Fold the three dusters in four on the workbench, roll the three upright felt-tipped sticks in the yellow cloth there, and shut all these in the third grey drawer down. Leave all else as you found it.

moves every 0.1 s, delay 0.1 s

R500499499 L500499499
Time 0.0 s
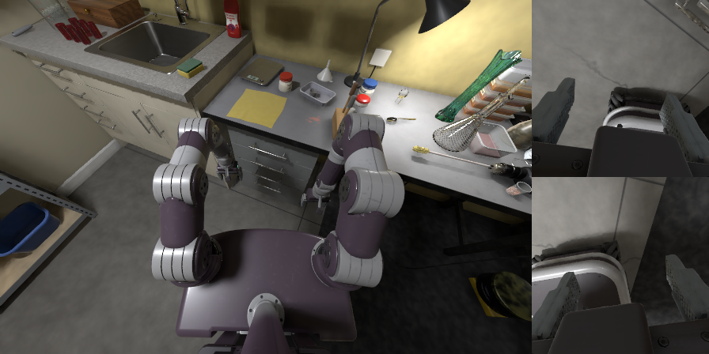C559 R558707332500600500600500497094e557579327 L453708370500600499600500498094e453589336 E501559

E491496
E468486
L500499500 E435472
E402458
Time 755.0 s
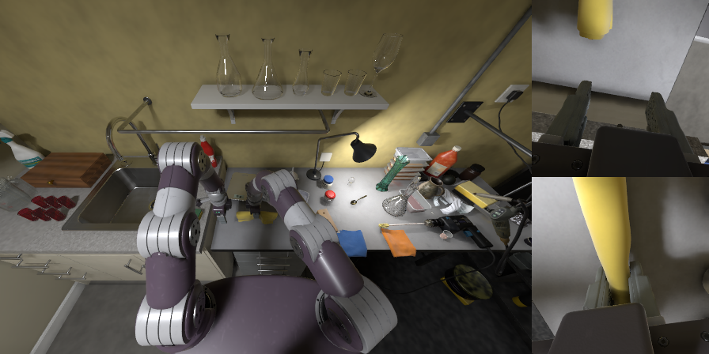C548 R488710369500600500500500600021e509600328 L451692357501600500501500400061e451572326 E500548

hold
hold
hold
hold
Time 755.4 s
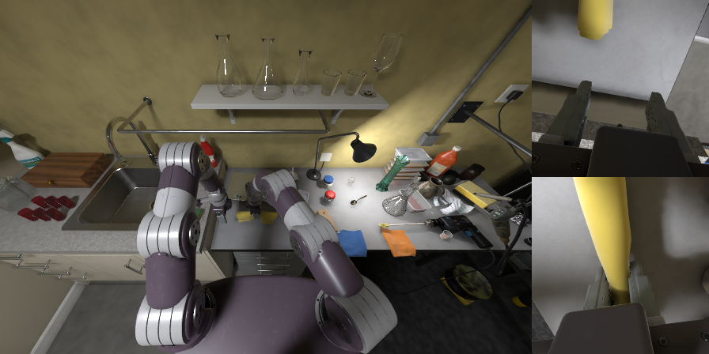C548 R488710369500600500500500600021e509600328 L451692357501600500501500400061e451572326 E500548

hold
hold
hold
hold
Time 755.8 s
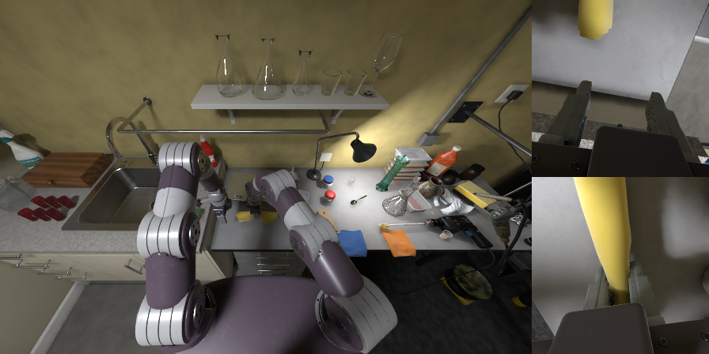C548 R488710369500600500500500600021e509600328 L451692357501600500501500400061e451572326 E500548

hold
hold
hold
R502496497 L501497497503500501497
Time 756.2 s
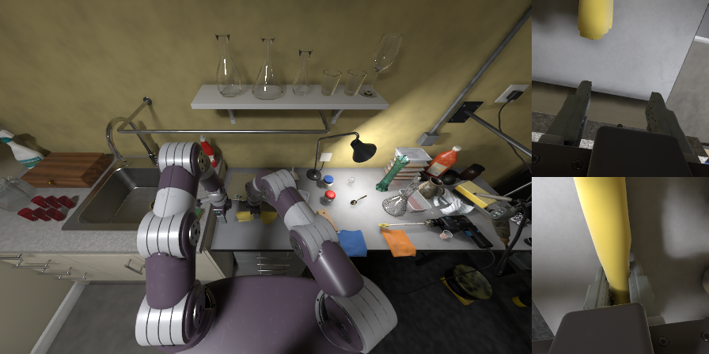C548 R488710369500600500500500600021e509600328 L451692357501600500501500400061e451572326 E500548

R505492495 L501494495505500501500
R508488492 L502491492506500500500
R510485490 L502488491508500500494
R512483490 L502487491510500500500
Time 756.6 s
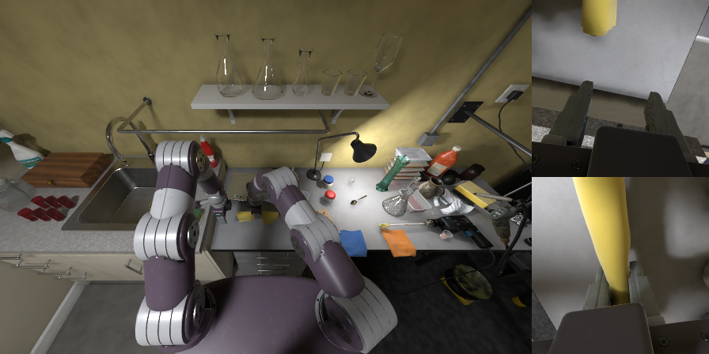C548 R490707368500600500500500600021e510596327 L451690355500600506500506400058e451568323 E500548

R514483490 L502488491511500500500
R514484490 L502489493510501500500
R513485490 L502490494510501500500
R512486491 L501492494510500500495
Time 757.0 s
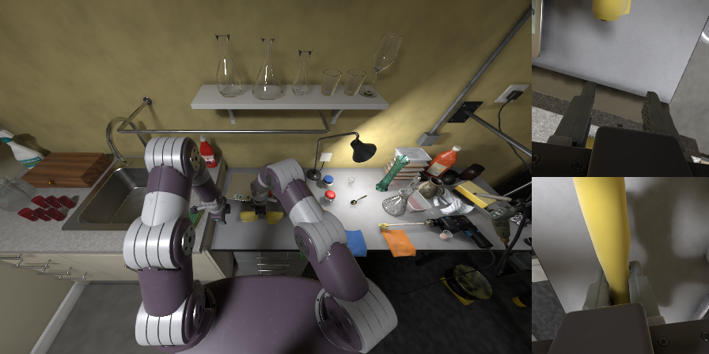C548 R495700364500600501500499600021e512586326 L451685352500598522500522402052e451562318 E500548

R514485490 L501492494510500500500
R514486491e505490499 L502493495510501500500e502522424
R512488492e504494500 L502494496509500500500e502535402
R511490492e503495499 L499495492509500501500e502533412
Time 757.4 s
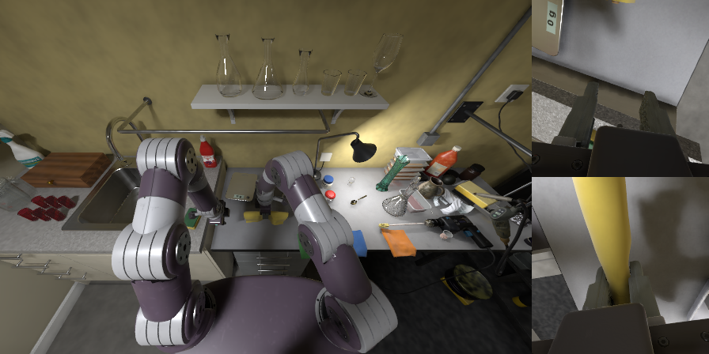C548 R500694360500600501500499600021e516578324 L452681351501594535500535406047e451560311 E500548

R511489492 L501497488510500501497e501525436
R514489490 L503497489512501500500e501515461
R516488491e506492499 L503495494511501500500e501500488
R518488491e512485495 L502494496511500500500e500495499
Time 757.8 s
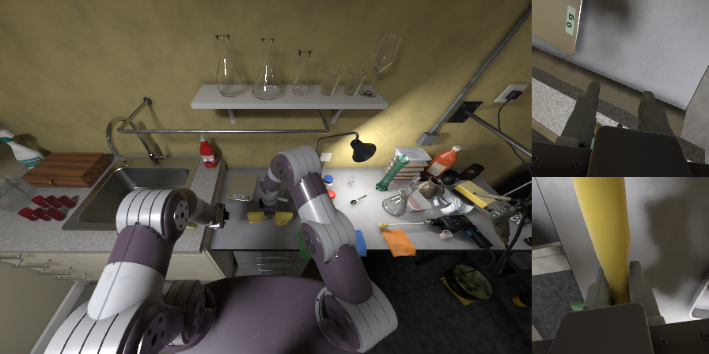C548 R505689357500600501500499600021e519573323 L452679350501588548499548412044e452568288 E500548

R519487491e513484494 L502494497511500500497e500497500
R520487489e513485494 L502494496511501500500e500499502
R519487488e513486494 L502494496512501500500e500501504
R519488490e513487494 L502495497511500500500e500503507
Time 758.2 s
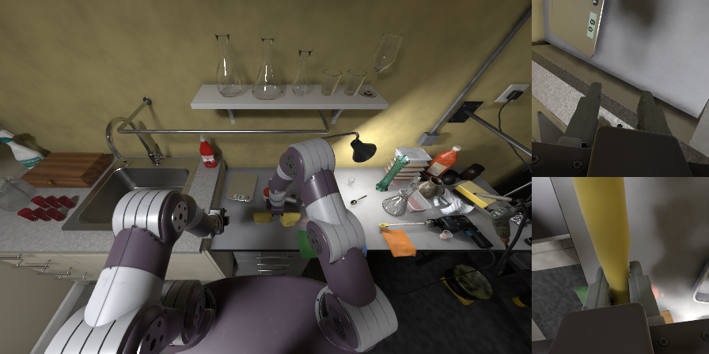C548 R513684353500600500500500600021e524566320 L453677348501579562499562421041e452567286 E500548

R520488491e513487494 L502497498509500500500e500504509
R520488491e514488494 L501498500507500500500
R520489492e513488493 L501499500505500500500e500504506
R520489492e514489493 L501499498503500500500
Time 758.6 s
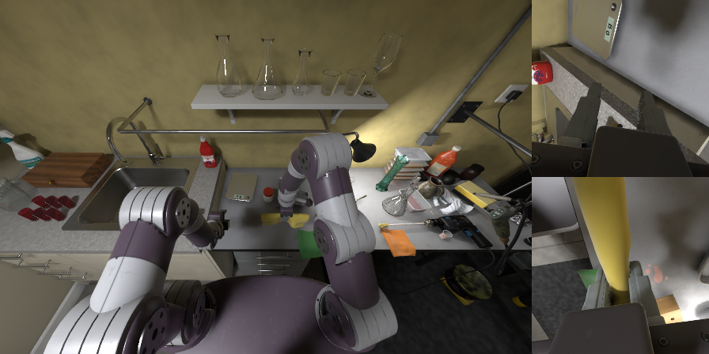C548 R522679349500600500500500600021e530560317 L453676348502569572499572431041e452568289 E500548

R520488493e514489493 L500499498
R521489493e514490493
R521490493e514491493
R519490495e513492494
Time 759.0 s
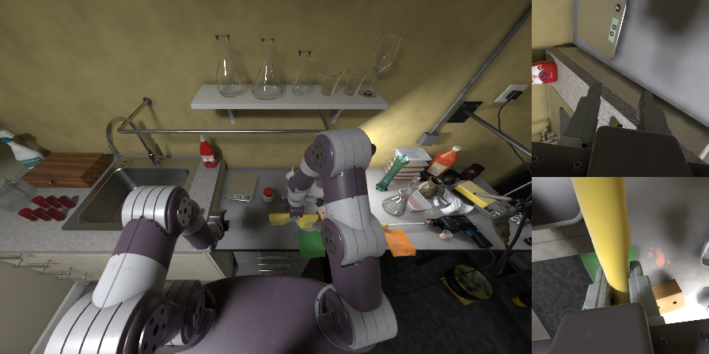C548 R531675346500600500500500600021e536555314 L453675348502567574499574433041e452569291 E500548

R517491496e511493495
R513493497e508495496
R509496497e506497497
R505497498e503498498
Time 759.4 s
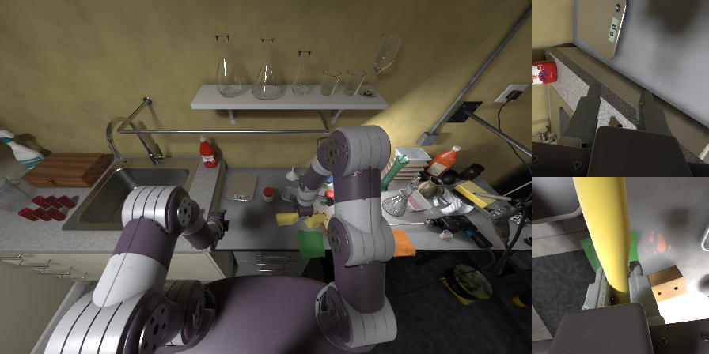C548 R538671344500600500500500600021e540552311 L453676348502567574499574433041e452569291 E500548

Re501500500
hold
hold
hold
